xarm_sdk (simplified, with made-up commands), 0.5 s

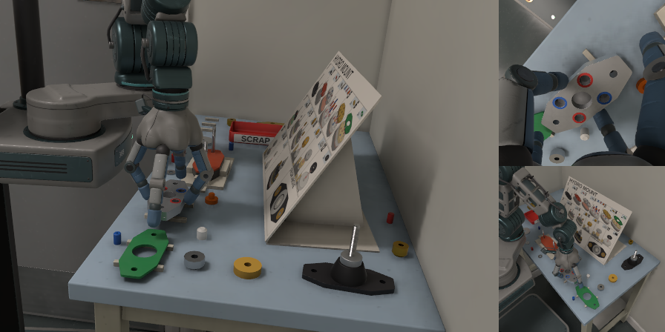R 289 -172 44, 0 0 -100, 99 -13 0, 52, tips 0 -36 157, 98 0 155, 0 35 157, -98 0 156. Base. Camera 378 -987 430, 6 93 -37, 100 -3 7
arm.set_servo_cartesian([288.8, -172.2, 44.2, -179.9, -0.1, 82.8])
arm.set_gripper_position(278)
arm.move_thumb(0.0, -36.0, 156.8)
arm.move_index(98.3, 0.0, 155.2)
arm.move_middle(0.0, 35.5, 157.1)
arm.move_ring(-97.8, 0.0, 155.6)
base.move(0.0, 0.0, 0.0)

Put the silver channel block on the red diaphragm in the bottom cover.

arm.set_servo_cartesian([290.7, -166.8, 64.1, -179.8, -0.2, 82.8])
arm.set_gripper_position(199)
arm.move_thumb(0.0, -24.7, 153.1)
arm.move_index(99.1, 0.0, 155.0)
arm.move_middle(0.0, 16.3, 150.3)
arm.move_ring(-97.6, 0.0, 155.7)
base.move(0.1, 0.0, 0.0)
